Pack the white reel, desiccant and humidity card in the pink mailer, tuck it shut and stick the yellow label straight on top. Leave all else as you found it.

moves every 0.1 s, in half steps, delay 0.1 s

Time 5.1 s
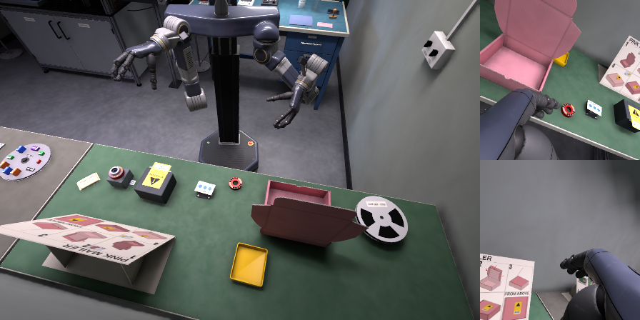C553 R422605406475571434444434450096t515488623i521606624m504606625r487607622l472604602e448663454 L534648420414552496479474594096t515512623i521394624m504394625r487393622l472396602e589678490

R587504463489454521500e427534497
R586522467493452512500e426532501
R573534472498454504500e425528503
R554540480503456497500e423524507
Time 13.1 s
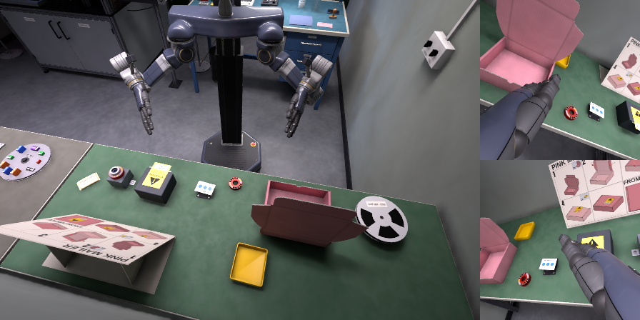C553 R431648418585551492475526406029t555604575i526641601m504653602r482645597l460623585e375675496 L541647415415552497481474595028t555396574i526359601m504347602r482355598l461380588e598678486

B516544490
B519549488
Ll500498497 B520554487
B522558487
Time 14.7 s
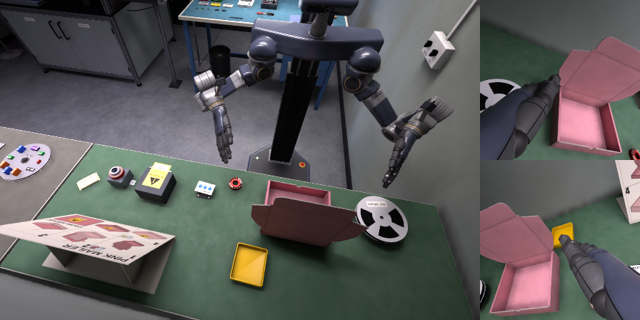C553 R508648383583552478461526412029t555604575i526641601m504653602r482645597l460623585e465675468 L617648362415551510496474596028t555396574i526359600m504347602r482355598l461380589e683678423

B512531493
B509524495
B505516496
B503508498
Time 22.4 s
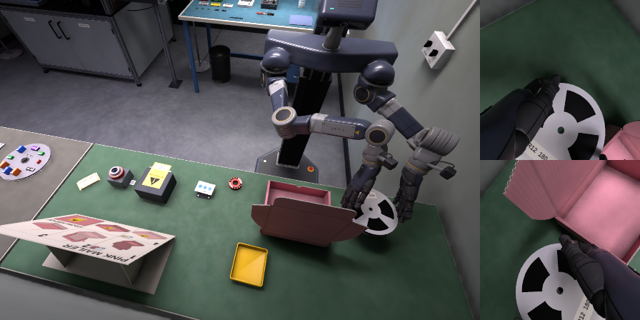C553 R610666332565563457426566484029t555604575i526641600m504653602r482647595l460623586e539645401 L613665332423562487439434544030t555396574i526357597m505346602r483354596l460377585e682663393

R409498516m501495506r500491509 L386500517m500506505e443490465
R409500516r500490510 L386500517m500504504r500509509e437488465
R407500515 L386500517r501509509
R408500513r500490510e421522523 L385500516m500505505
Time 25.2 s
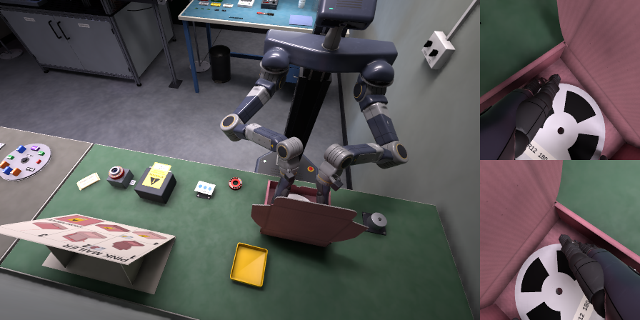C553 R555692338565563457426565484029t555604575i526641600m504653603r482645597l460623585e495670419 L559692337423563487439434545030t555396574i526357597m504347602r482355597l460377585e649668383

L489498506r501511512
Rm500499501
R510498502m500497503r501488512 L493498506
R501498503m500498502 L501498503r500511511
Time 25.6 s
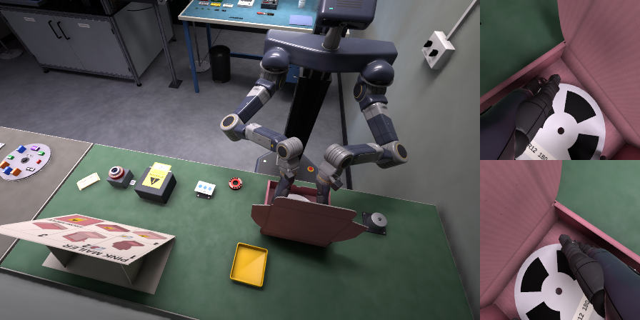C553 R555692338565563457426565484029t555604575i526641600m504653603r482645597l460623585e495670420 L559691337423563487439435545029t555396574i526357597m505347602r483355597l460377585e649668383

R493496506 L508498501m500503503r500512511
R491498507m501500500 L511498500r500509508
R493498506m500501498 L508498501m500498498r500508507
R498498504m500502498r501494505 L504498502r500507506
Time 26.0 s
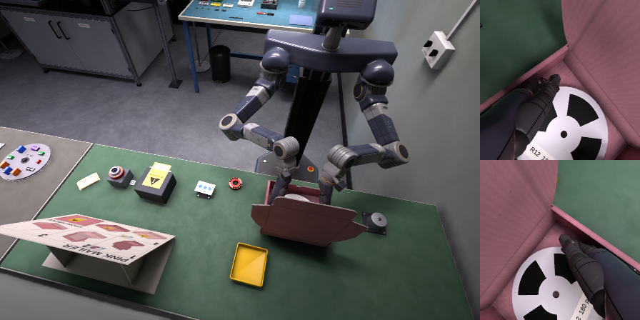C553 R552692338566562457427566483028t555604575i526641600m505652604r483639604l460623585e494671421 L561692337422562488440434545028t555396574i526357597m505349605r483361603l460377585e651670383

Rr500496503 Lm500497497
Rr500497502 Lr500503503
R503480503 L499482502r500502502
R503450503r501496504e498470488 L499452502r500501501
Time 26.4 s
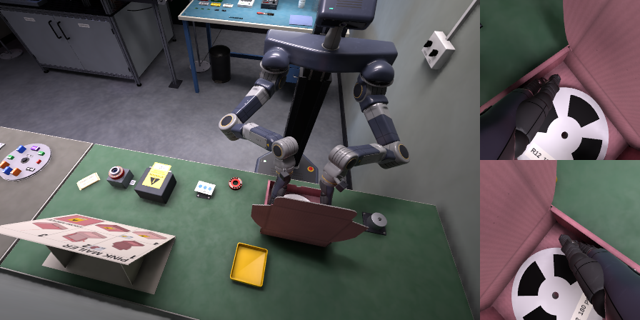C553 R552690339566561457427567483029t555604575i526641600m505653602r482638604l460623585e494670421 L562690336422561488440433545030t555396574i526357597m505347602r482361604l460377585e652669383

R501420503r501497503e500452480 L499424502r500500499e490456487
R501402503r501498502e505444478 L500408504r500499499e487444484
R490404509498492504500r500502498e499446487 L509402508495504502500r501501501e501448487
R471418516493480510500r499507493e484454502 L528406516490512502500r500496496
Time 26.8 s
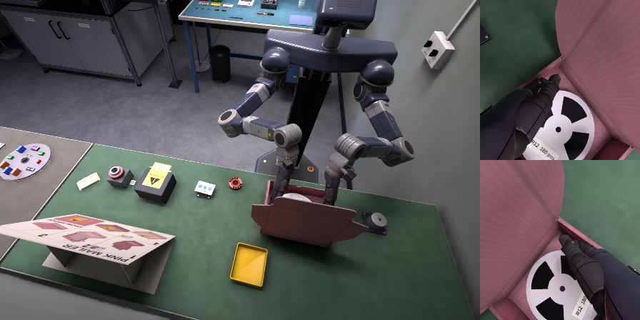C553 R552672339567562458427566481029t555604575i526641600m505653602r483637605l460623585e493659418 L562672337421560488442433546030t555396574i526357597m505347602r482360603l460377585e651659381

R451444523489468515500r499507493e466478525 L550422526483522504500r500496495
R442474530489460517500r500505495e458498539 L569446536474530506500r500496496
R439496531488456519500e457510545 L581466541469536506500r500498498
R439504531487456521500r500501499e457512549 L583472544469538506500
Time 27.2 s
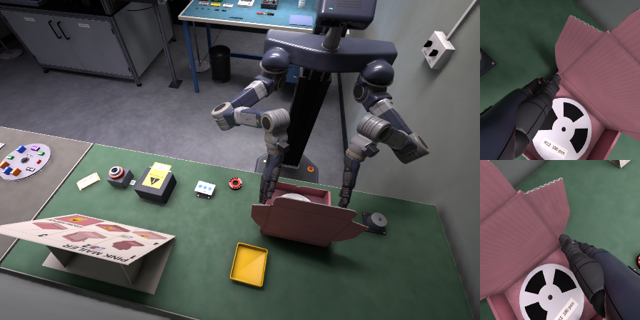C553 R540665345568567472429554456029t555604575i526641600m505653602r483645598l460623585e485657425 L576659344417556494456442568030t555396574i526357597m505347602r482355598l460377585e667660385

R439504531486456522500 L583474544469536506500
R438504533487456521500 L582476543469536506500
R439502531487456521500 L580476542470536505500
R440502529487454521500 L578476542470536505500
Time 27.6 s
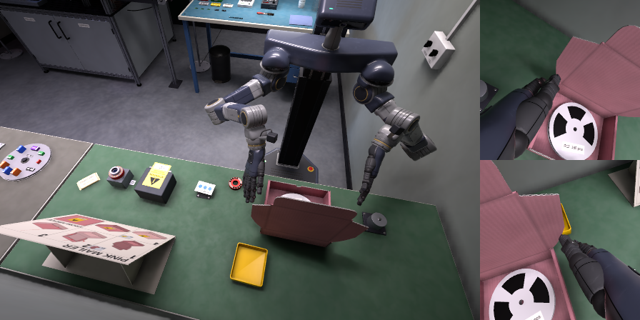C553 R526666352564576487440538429029t555604575i526641600m505653602r482645597l460623585e477660436 L593654354415552504479459589030t555396574i526357597m505347602r482355598l460377585e684671397

R443502526487454521500 L569478536474532504500
R446504525486456522500e484506532 L554482527481526505500
R450504520486456522500e485500531 L533488519486518503500
R454502517489456521500 L515496511
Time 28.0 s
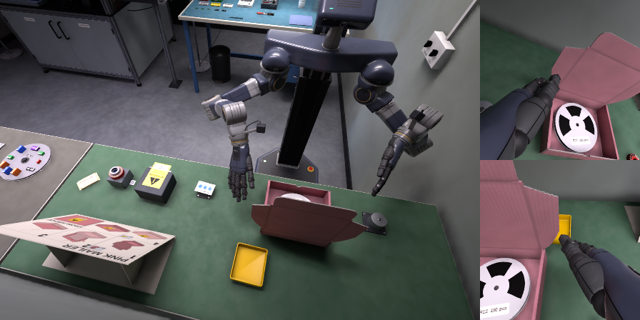C553 R514667357553584499463522410029t555604575i526641600m505653602r482645597l460623585e473662444 L605650360415551512498474597030t555396574i526357597m505347602r482355598l460377585e690678407

R456502516489456521500
R460502513486456522500 L500500500
R464502509487456521500
R467502506487456521500
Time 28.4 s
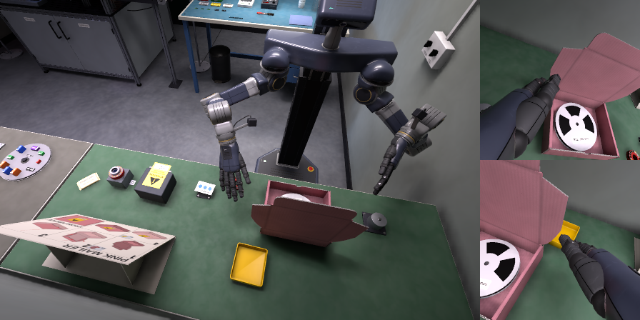C553 R504668360539592506493509401029t555604575i526641600m505653602r482645597l460623585e472662446 L606650360415551512499475597030t555396574i526357597m505347602r482355598l460377585e690679407

R470502505487456521500
R470502505486456522500
R471500503486456522500e498488499
R471502503487456521500
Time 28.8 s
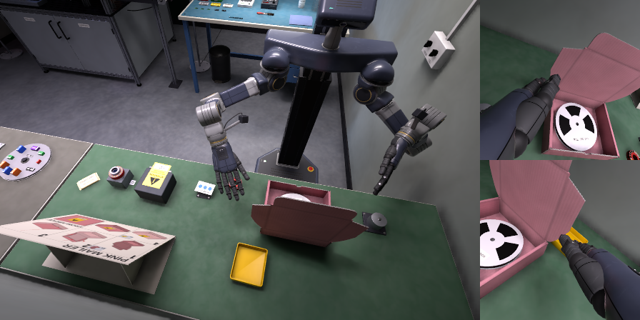C553 R497669360521597507525501403029t555604575i526641600m505653602r482645597l460623585e472661446 L606650360415551512499474597030t555396574i526357597m505347602r482355598l460377585e690679407

R470502505487456521500
R472502505487456521500
R474502504488462519500
R480502502491470516500
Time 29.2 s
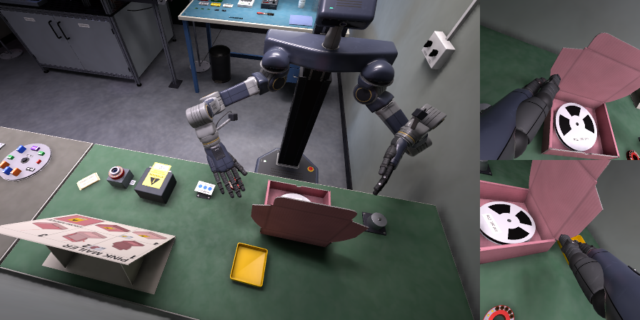C553 R490670360505600501554498416029t555604575i526641600m505653602r482645597l460623585e472660445 L606650360415551512499474597030t555396574i526357597m505347602r482355598l460377585e690679407

R488500503493480510500
hold
hold
hold
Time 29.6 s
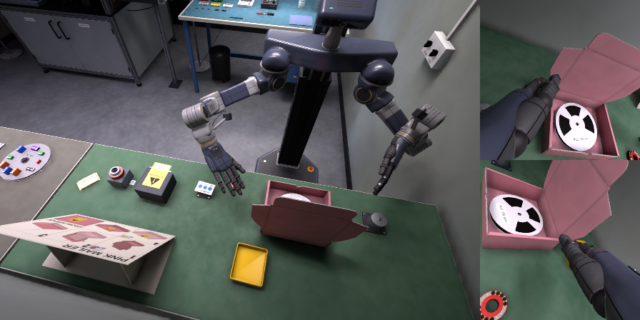C553 R488670361501600499561498421029t555604575i526641600m505653602r482645597l460623585e472659445 L606650360415551512499474597030t555396574i526357597m505347602r482355598l460377585e690679407

hold
hold
hold
L504500502
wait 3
Rt503498501i500501499m500499501
Rt519481511i497493507m499479516r500491508l500499502
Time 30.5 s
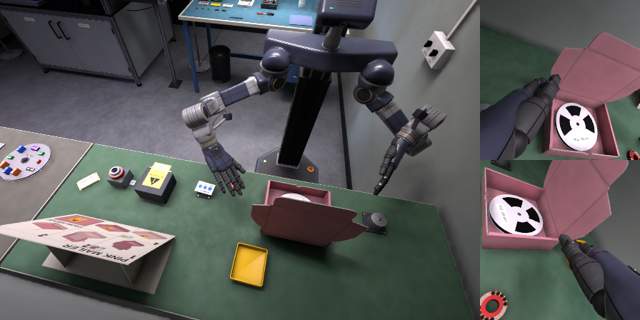C553 R488670361501600499561499421029t555604575i526641600m505653602r482645597l460623585e472659445 L606650360415551512499474597030t555396574i526357597m505347602r482355598l460377585e690679407

Rt521453530i492479517m499432522r502453523l502481515
Rt499425543i490469521m501401490r505411505l511438515
Rt456412538m502420454r507413464l517422485
Rt446431520i497484508r506448450l513444461
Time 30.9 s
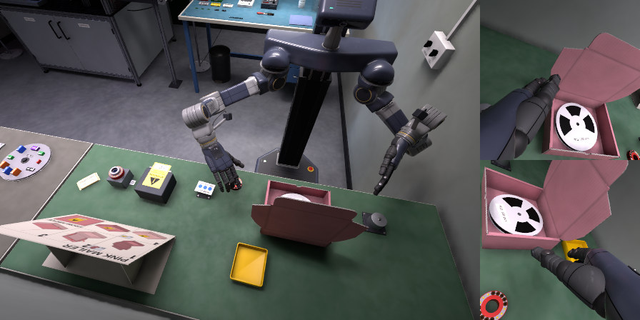C553 R488670361501600499561499421030t570544613i517616619m502561611r486570614l468577604e472659445 L606650360415551512499474597030t555396574i526357597m505347602r482355598l460377585e690679407

Rt459465504i499493503m502495479l511480465
Rt482482497m500499494r500498490l505498486
Rt490492497m500499497r500500494l502500494
Rl500500496 Lt504502501i500502502
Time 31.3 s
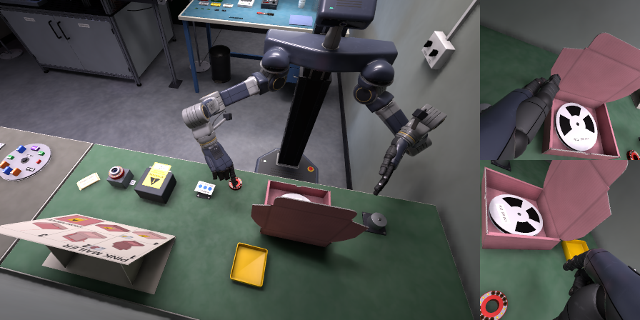C553 R488670361501600499561498421070t520491624i515606624m506544576r490540570l479539563e472659445 L606650360415551512499474597030t555396574i526357597m505347602r482355598l460377585e690679407

Rt497498499r500500498l500500498 Lt519519511i499509510m500507506r500509508l500502502
Rr500500499l500500499 Lt522547530i499517517m501519515r502548523l502518514
Lt499574543i498532523m501533519r506590504l511561515
Lt456588539i498525516m501532515r507588464l518578484
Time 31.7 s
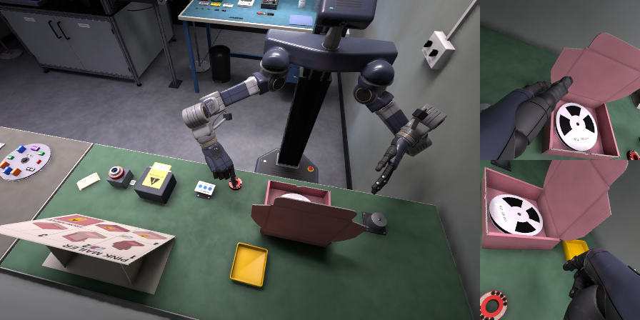C553 R488670361501600499561499421073t515487623i515606624m506543574r490540566l479539560e472659445 L606650360415551512499474597046t577426594i526369610m505361614r484389618l462390596e690679407

Lt446569520i499518509m501523508r504550447l513557461
Lt459536504m501514503l511520463
Lt481518497i500501500l504502484
Lt494509498m500504500l502500495
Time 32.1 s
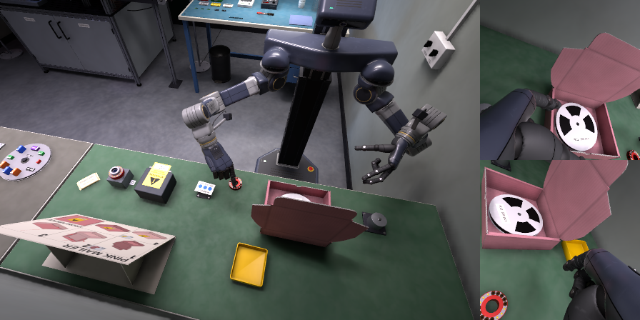C553 R488670361501600499561498421073t515487623i515606624m506543574r490540566l479539560e472659445 L606650360415551512499474597096t523506625i524397625m507391625r490460568l478461563e691679407

Lt494505498l501500498 B500498500
B501493500
Ll500500499 B502486500
B502478500
